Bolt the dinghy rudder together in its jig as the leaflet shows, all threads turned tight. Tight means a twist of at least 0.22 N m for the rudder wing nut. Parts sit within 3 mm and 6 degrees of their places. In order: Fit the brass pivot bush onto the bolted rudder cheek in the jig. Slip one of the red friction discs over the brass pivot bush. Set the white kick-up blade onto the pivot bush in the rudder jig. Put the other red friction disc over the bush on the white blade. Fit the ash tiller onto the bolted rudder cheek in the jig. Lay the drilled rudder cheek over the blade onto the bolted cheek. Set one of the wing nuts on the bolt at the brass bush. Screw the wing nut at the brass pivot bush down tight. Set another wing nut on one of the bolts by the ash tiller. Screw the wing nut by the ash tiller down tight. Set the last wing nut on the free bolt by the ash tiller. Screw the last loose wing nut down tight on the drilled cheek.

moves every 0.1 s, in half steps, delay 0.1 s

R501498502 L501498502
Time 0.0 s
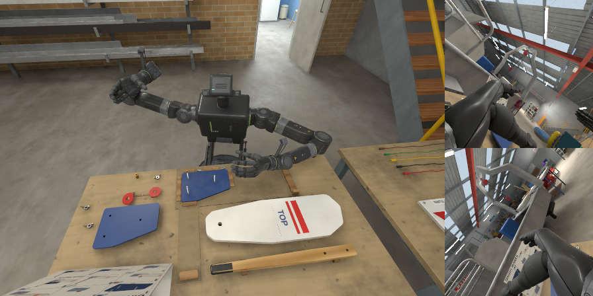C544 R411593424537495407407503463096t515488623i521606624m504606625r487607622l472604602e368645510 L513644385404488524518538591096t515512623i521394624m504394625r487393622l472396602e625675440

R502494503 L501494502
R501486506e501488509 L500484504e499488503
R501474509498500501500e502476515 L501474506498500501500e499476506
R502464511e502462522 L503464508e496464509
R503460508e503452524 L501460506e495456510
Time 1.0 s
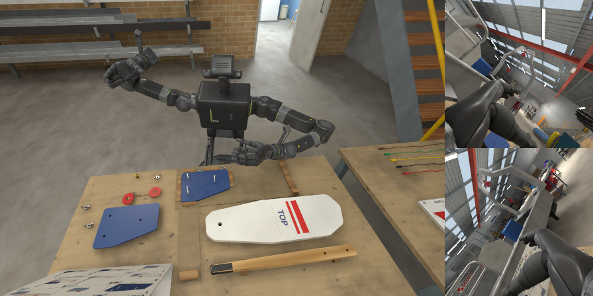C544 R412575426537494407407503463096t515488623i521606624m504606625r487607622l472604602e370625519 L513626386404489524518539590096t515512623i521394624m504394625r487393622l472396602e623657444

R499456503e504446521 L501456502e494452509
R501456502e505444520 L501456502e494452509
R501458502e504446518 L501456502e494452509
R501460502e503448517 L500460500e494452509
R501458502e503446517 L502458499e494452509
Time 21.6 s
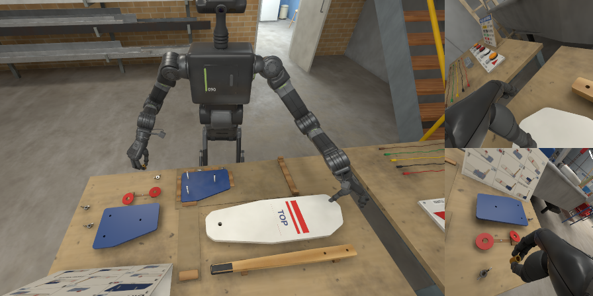C544 R410684409499600500456499410008t515535624i524558625m507557625r490543556l478542551e400661501 L629686359496599486403500524096t515512623i521394624m504394625r487393622l472396602e605651450

R609500467501472497500
R609498475499474498500
R610498481499474498500
R611498492499474498500
R610498500499474498500
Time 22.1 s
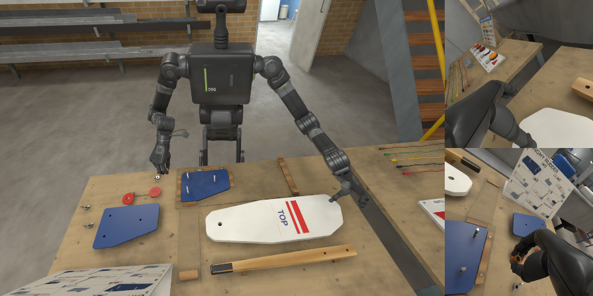C544 R438684402500600500478500402008t515535624i524558625m507557625r490543556l478542551e409668488 L629686359496599486403500524096t515512623i521394624m504394625r487393622l472396602e604651450

R611498509500474500500
R609498517502474499500
R609500517501474497500
R611500511501472497500e548514468
R604498501499474498500
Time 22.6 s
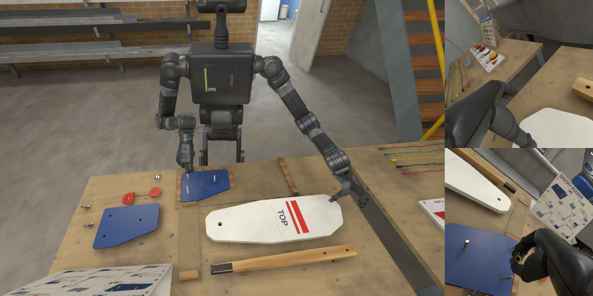C544 R468684405500600500501500400008t515535624i524558625m507557625r490543556l478542551e422673481 L629686359496599486403500524096t515512623i521394624m504394625r487393622l472396602e605651450

R594498496500476500500e544508456
R577502495502480499500e524502452
R557508497502486499500e508498460
R534510498501492497500
R513506499499496498500
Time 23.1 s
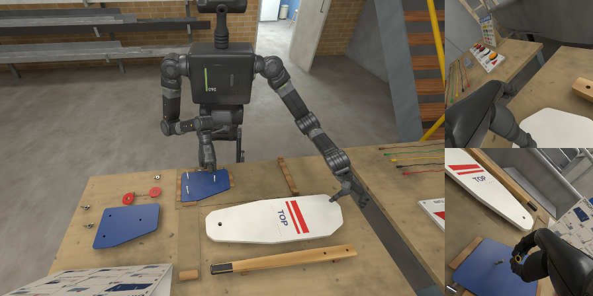C544 R488685405499600500519500402008t515535624i524558625m507557625r490543556l478542551e428674471 L629686359496599486403500524096t515512623i521394624m504394625r487393622l472396602e604651450

hold
hold
hold
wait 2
R497498502
hold
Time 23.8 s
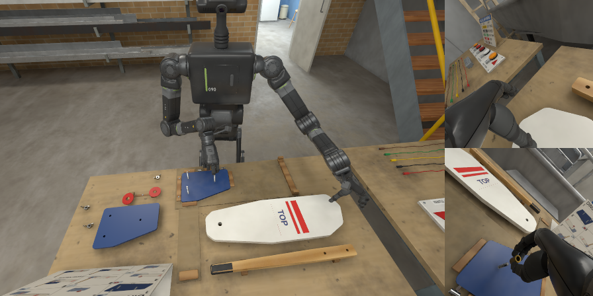C544 R489686404500600500520500402008t515535624i524558625m507557625r490543556l478542551e428674471 L629686359496599486403500524096t515512623i521394624m504394625r487393622l472396602e604651450

hold
hold
R498502501
R499504503
R499506503
R498508501
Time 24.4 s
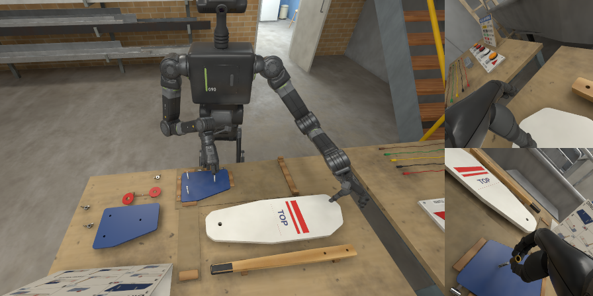C544 R489687405500600500520500402008t515535624i524558625m507557625r490543556l478542551e428674472 L629686359496599486403500524096t515512623i521394624m504394625r487393622l472396602e604651450

R498510501
R498512501
R498512501
R497510499
R497510499
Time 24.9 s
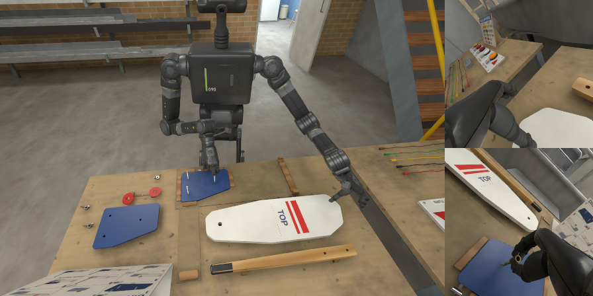C544 R489690405500600500520500402008t515535624i524558625m507557625r490543556l478542551e427674474 L629686359496599486403500524096t515512623i521394624m504394625r487393622l472396602e604651450

R497510499
R498512501
R498510501
R498510501
R497510499
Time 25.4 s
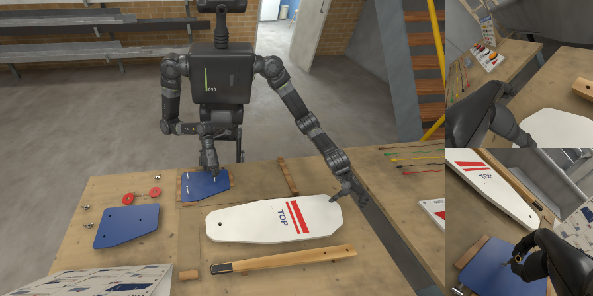C544 R489693405500600500520500402008t515535624i524558625m507557625r490543556l478542551e426674475 L629686359496599486403500524096t515512623i521394624m504394625r487393622l472396602e604651450

R497512499
R498512501
R498510501
R500510500
R499510498
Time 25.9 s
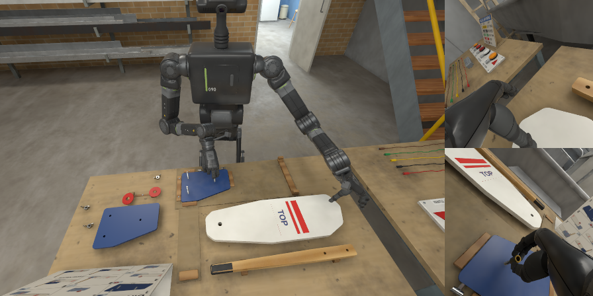C544 R489696405500600500520500402008t515535624i524558625m507557625r490543556l478542551e425673476 L629686359496599486403500524096t515512623i521394624m504394625r487393622l472396602e604651450

R498510501
R497510499
R498510501
R498510501
R498510501
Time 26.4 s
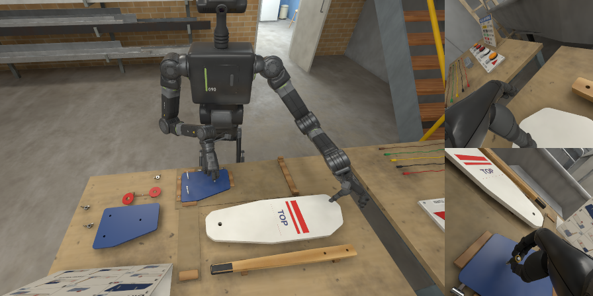C544 R489699405500600500520500402008t515535624i524558625m507557625r490543556l478542551e425673477 L629686359496599486403500524096t515512623i521394624m504394625r487393622l472396602e604651450

R499512498
R499512498
R498510501
R498510501
R498510501
